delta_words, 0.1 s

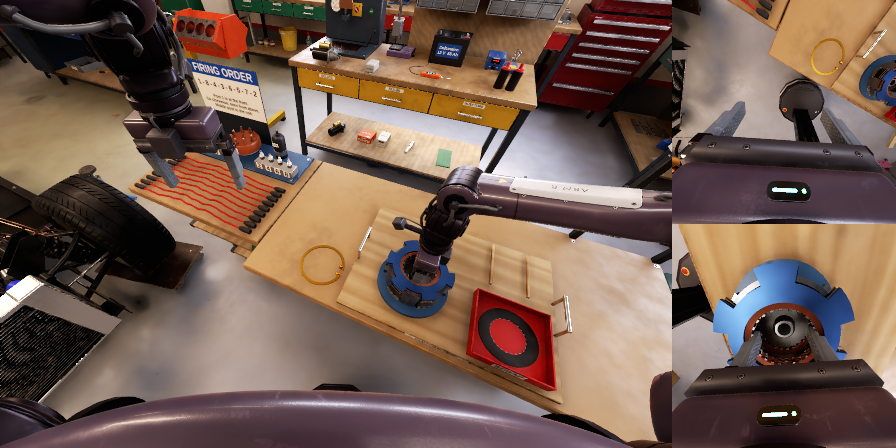R 221 589 312, 0 100 0, 43 0 91, 67. L -228 289 326, 0 100 0, 100 0 -3, 110. Base. Camera 693, 0 78 62, 100 0 0

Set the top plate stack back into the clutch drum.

R up 6 away 1 tipaway 0 open 6 L right 0 B500500500
